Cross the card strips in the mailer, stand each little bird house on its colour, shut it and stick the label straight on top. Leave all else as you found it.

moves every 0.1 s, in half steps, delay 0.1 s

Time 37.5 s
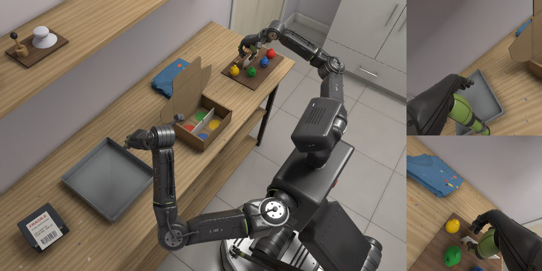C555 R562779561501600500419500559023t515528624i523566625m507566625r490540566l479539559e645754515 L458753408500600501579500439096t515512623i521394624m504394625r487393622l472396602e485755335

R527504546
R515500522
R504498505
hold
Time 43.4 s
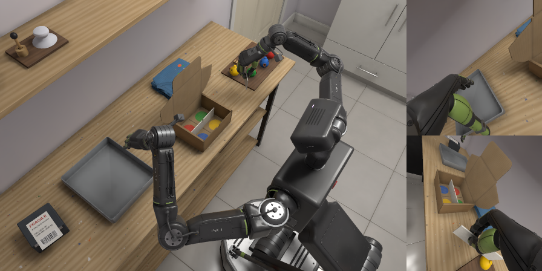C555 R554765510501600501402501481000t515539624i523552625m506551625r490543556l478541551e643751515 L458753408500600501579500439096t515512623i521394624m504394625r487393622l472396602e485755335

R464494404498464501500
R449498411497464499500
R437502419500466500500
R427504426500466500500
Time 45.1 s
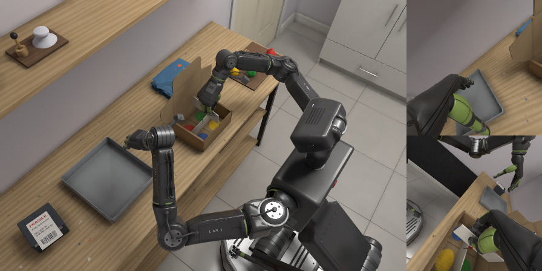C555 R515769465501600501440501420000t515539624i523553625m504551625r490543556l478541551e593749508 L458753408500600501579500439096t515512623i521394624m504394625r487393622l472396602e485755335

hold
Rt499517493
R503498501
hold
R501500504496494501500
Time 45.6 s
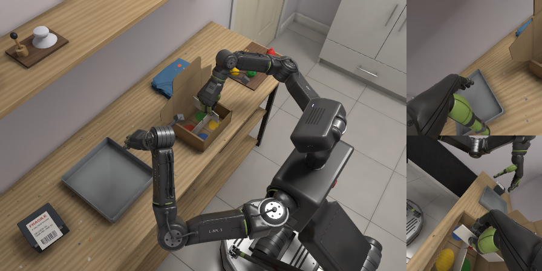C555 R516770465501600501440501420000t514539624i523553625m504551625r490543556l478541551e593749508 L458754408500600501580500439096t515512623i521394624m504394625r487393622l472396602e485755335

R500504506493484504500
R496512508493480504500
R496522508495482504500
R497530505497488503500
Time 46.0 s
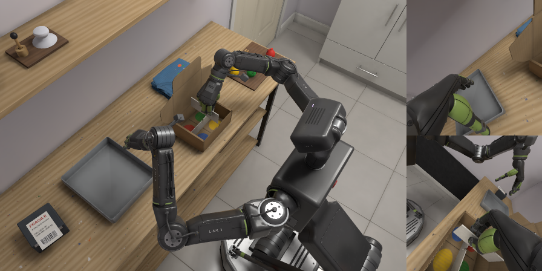C555 R515771467499600497447496415000t514539624i523553625m504551625r490543556l478541551e592752508 L458753408500600501580500439096t515512623i521394624m504394625r487393622l472396602e485755335

R501534502
R503528501
R503512501
hold
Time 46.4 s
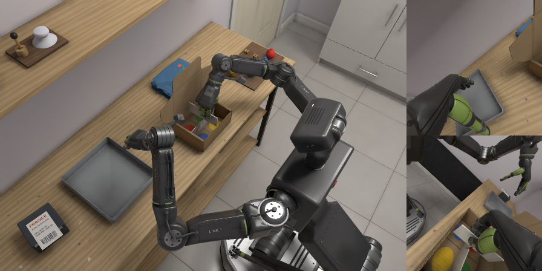C555 R514778467498600495452494412000t514539624i523553625m504551625r490543556l478541551e592757508 L458754408500600501579500439096t515512623i521394624m504394625r487393622l472396602e485755335

Rt499517493m501488493
hold
R502498499
R502502499500502500500
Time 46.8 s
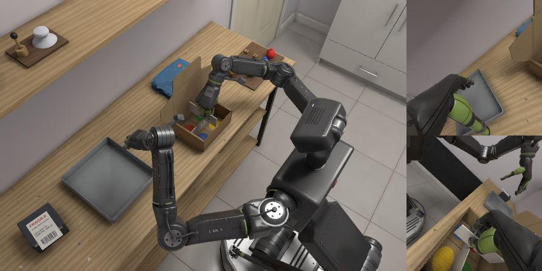C555 R514779467498600495452495412000t513539624i523553625m502550625r490543556l478541551e592757508 L458753408500600501579500439096t515512623i521394624m504394625r487393622l472396602e485755335

R502506499i499493498m503488493
R502508499
R502508499
R503508501m499490494
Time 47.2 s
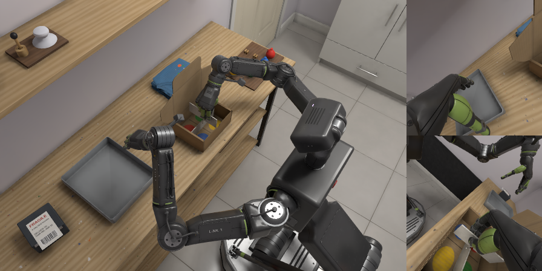C555 R514780467498600495451495413000t514539624i523553625m507550625r490543556l478541551e592758508 L458753408500600501580500439096t515512623i521394624m504394625r487393622l472396602e485755335

R503510501m497491495
R502510499
R502510499
R503510501t499518493m499489494
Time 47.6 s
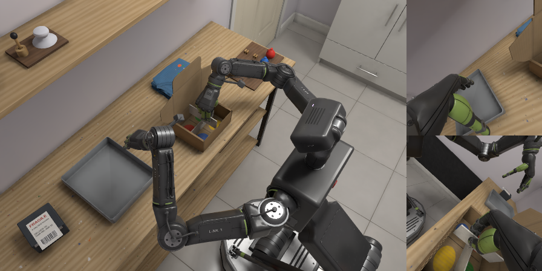C555 R514782467498600495451495413000t514539624i523553625m506551625r490543556l478541551e592759508 L458754408500600501580500439096t515512623i521394624m504394625r487393622l472396602e485755335

R503508501e505498503
R503508501m501488493
R502508499
R504510499
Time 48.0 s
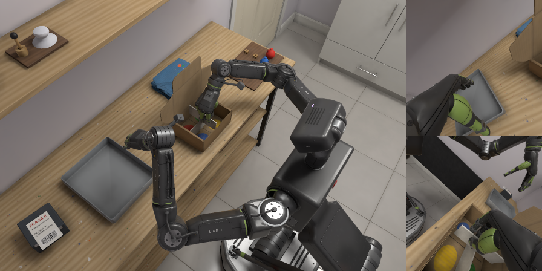C555 R514785467498600495451495413000t513539624i523553625m502550625r490543556l478541551e593759509 L458754408500600501580500439096t515512623i521394624m504394625r487393622l472396602e485755335

R503510501
R503510501m499490494
R502510499
R502508499
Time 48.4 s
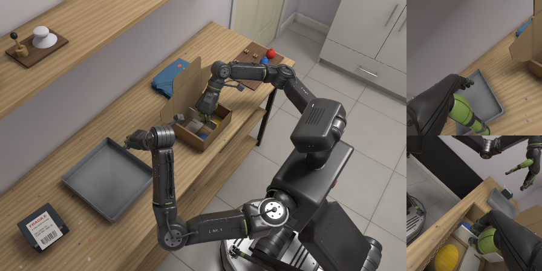C555 R514787467498600495451495413000t514539624i523553625m506550625r490543556l478541551e593761509 L458753408500600501580500439096t515512623i521394624m504394625r487393622l472396602e485755335

R502508499
R503510501
R503510501
R502508499
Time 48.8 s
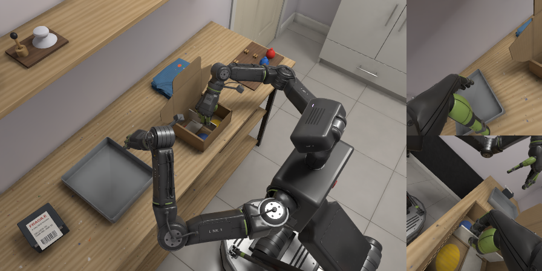C555 R514790467498600495451495413000t514539624i523553625m506551625r490543556l478541551e594762509 L458753408500600501579500439096t515512623i521394624m504394625r487393622l472396602e485755335

R504508499
R504510499
R502510499
R502510499
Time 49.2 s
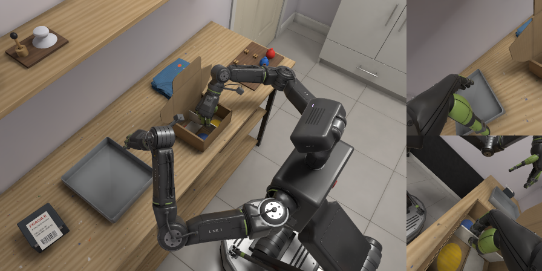C555 R514792467498600495451495413000t514539624i523553625m506551625r490543556l478541551e594764509 L458753408500600501579500439096t515512623i521394624m504394625r487393622l472396602e485755335

R503508501
R503508501t501518493
R502498499
hold
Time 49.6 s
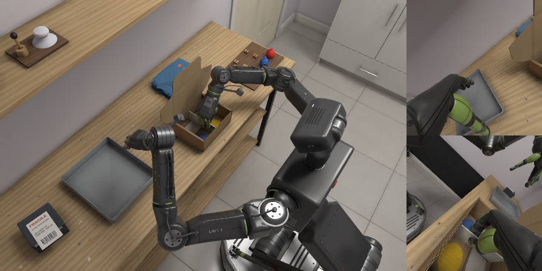C555 R514794467497600495451494413000t514539624i523553625m506551625r490543556l478541551e594765509 L458753407500600501579500439096t515512623i521394624m504394625r487393622l472396602e485755335

hold
hold
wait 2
R501498502t500509497i499497499m500495498
Rt500499500i500499500m500499500
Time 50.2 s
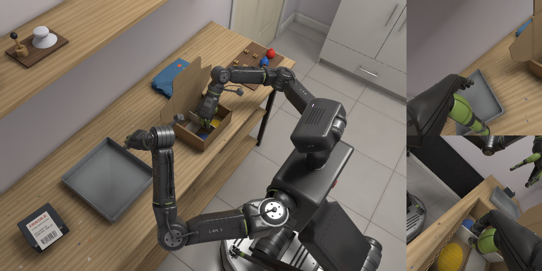C555 R514794467498600495451495413000t514539624i523553625m506551625r490543556l478541551e594765509 L458754408500600501579500439096t515512623i521394624m504394625r487393622l472396602e485755335

Rt500498500i500502500m500502500
Rt500496500i500504500m500504500
Rt500493500i501510500m500512500r500499502l500499501
Rt500492500i500508500m500511500r501497503l501497503
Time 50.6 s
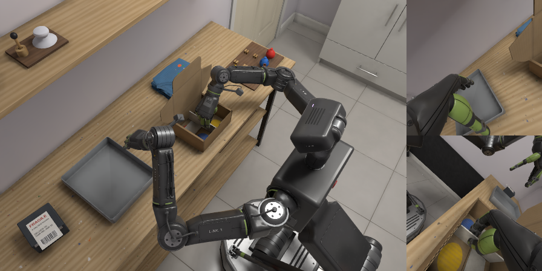C555 R514794467498600495451495413003t514536624i523555625m506553625r490543556l478541551e594765509 L458754408500600501579500439096t515512623i521394624m504394625r487393622l472396602e485755335

Rt500496500m500508500r500498506l501498505
Rm500502500r500499504
Rt501501500r500500503l500500503
Rr500500502l500501503
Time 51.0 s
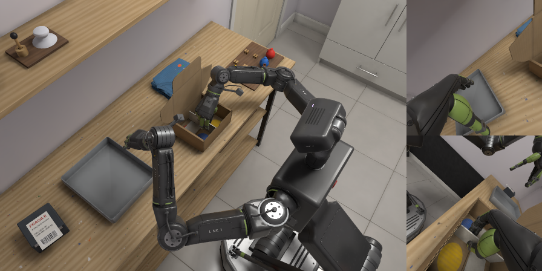C555 R514794467498600495451495413018t514530624i523563625m506563625r490541561l479539555e594765509 L458753408500600501579500439096t515512623i521394624m504394625r487393622l472396602e485755335

Rr500500502
Rr500500502l500500502
Rr500500502
Rt500504500i500495500m500495500r500500503l501499502
hold
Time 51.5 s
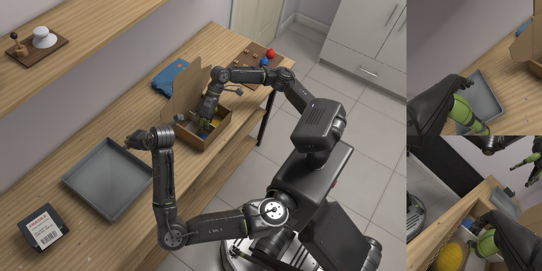C555 R514794467498600495451495413017t515531624i523563625m506563625r490541564l478539559e594765509 L458753408500600501580500439096t515512623i521394624m504394625r487393622l472396602e485755335

Rt500504500m500495500
Rt500504500i500495500m500495500
Ri500495500m500495500
Rt500503500i500495500m500495500
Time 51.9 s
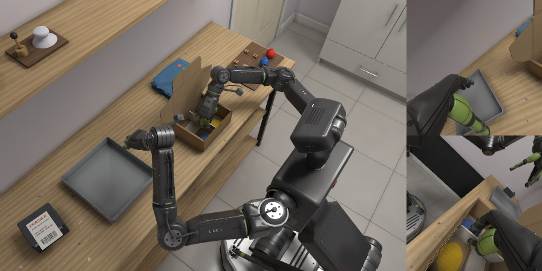C555 R514794467498600495451495413006t515536624i523557626m506556625r490541566l479539560e594765509 L458754408500600501580500439096t515512623i521394624m504394625r487393622l472396602e485755335

Rt500504500i500495500m500495500
hold
Rt500504499i500498499m500498499l500500499
Rt501511495i499495497m499495496r500500497l500500498
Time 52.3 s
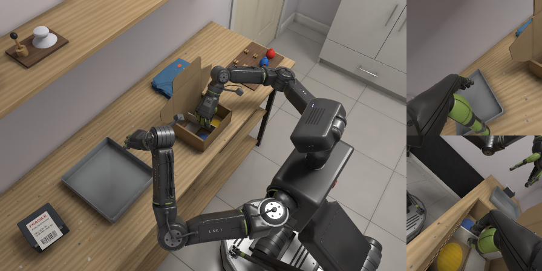C555 R514794467498600495451495413000t515537625i524552626m507552626r490541566l479539560e594765509 L458753408500600501580500439096t515512623i521394624m504394625r487393622l472396602e485755335

Rt502519492i498492496m499492495l501500497
Rt502519492m499492495r500500497
Ri497491496r500500497l501500497
Rm499491495r500500497
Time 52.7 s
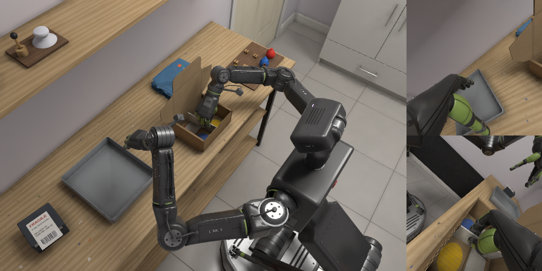C555 R514794467498600495451495413000t515539623i524552625m507552625r490540563l480539557e594765509 L458754408500600501579500439096t515512623i521394624m504394625r487393622l472396602e485755335

Rm499492496l500500497
Rr500500497
hold
R503490501r500501497l500501498
R502474499
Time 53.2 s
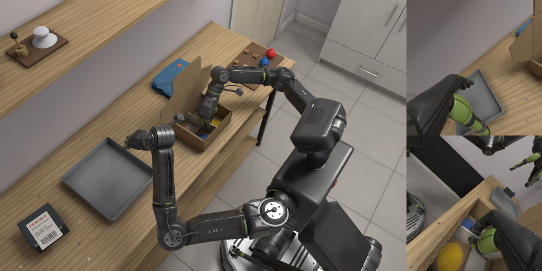C555 R514794467498600495451495413000t515539623i523552625m506552625r490540559l479539554e594765509 L458754408500600501579500439096t515512623i521394624m504394625r487393622l472396602e485755335

R504456499
R506446498r499501498l500501499
R507434496
R507424496
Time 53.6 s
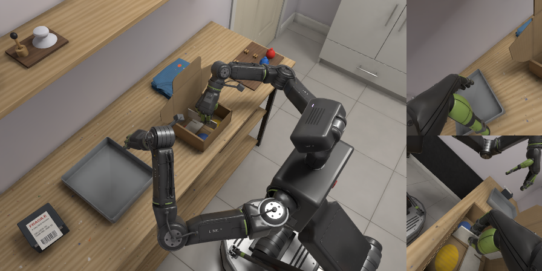C555 R514786467498600495451495413000t515539623i523552625m506552625r490541557l479540552e593761509 L458754408500600501579500439096t515512623i521394624m504394625r487393622l472396602e485755335

R508428498r500502499l500501499e494458495
R508444498
R506466498
R502484499
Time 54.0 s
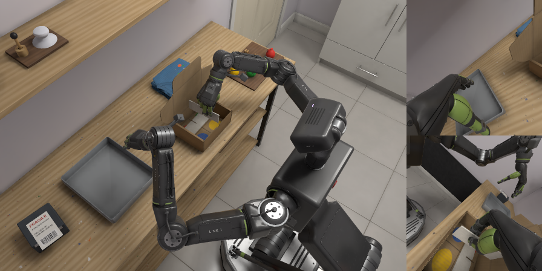C555 R515771466498600495451495413000t515539623i523552625m506552625r490543556l478541551e592753508 L458753408500600501579500439096t515512623i521394624m504394625r487393622l472396602e485755335

hold
hold
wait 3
R504500501
hold
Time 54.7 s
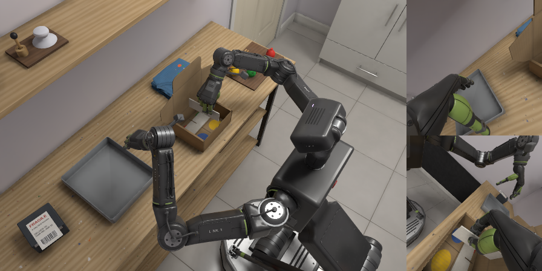C555 R515770466498600495451495413000t515539623i523552625m506552625r490543556l478541551e591752507 L458754408500600501579500439096t515512623i521394624m504394625r487393622l472396602e485755335

hold
hold
R517498522500506500500
R533498546498512501500
R547498569496518501500
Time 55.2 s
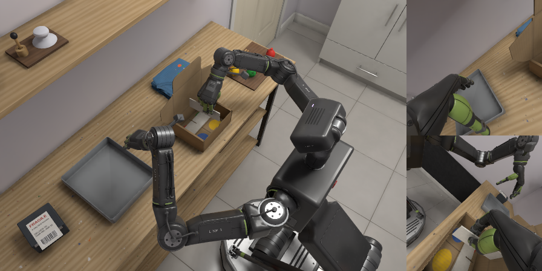C555 R516770468498600495450495414000t515539623i523552625m506552625r490543556l478541551e593752508 L458754407500600501580500439096t515512623i521394624m504394625r487393622l472396602e485755335

R555496583496520501500
R561496588496522501500e584506526
R561498590496522501500
R559496588496522501500
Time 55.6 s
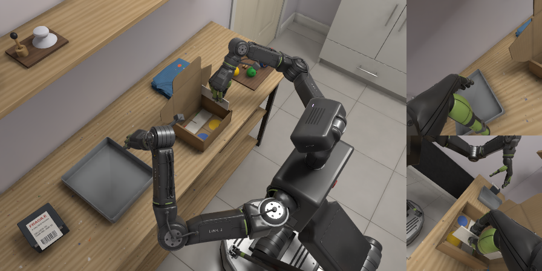C555 R528770485496600493437492423000t515539623i523552625m506552625r490543556l478541551e609755515 L458754408500600501579500439096t515512623i521394624m504394625r487393622l472396602e485755335

R559500588498522501500
R556506585498520501500
R551514576496518501500e558506503
R539536557498514501500
